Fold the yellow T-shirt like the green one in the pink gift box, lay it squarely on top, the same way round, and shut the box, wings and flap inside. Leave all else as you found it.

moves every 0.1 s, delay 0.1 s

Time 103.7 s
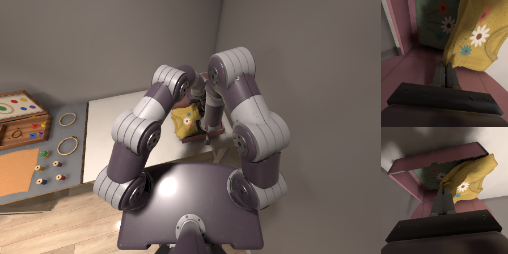C562 R516686357488587548403500476004e524567324 L508686388495598520403500476008e487585330 E500562

R509509501 L509510501
R509510502501500501500 L510510502
R510511503 L510510503501500500500
R511511503 L510511503
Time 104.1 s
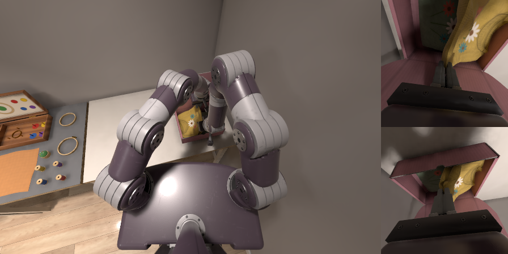C562 R520690358487586549403499476004e527571328 L512691390495598521403500476008e490590332 E500562

R511511503500500501500 L511511502
R511510503 L512511502
R511511502500501501500 L512511502
R511511502500501501500 L511511503
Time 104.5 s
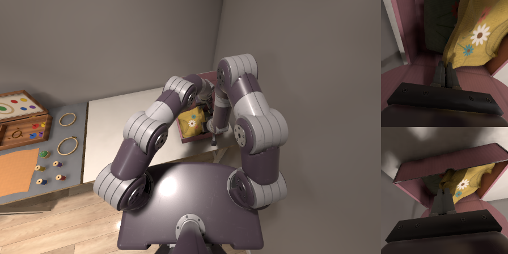C562 R525695360486586549403498476004e532577332 L517696391495598521403500476008e493597332 E500562

R512511502500500501500 L511511502
R512510502500500502500 L512510502
R511510502500500502500 L512509502
R510509502 L511509502
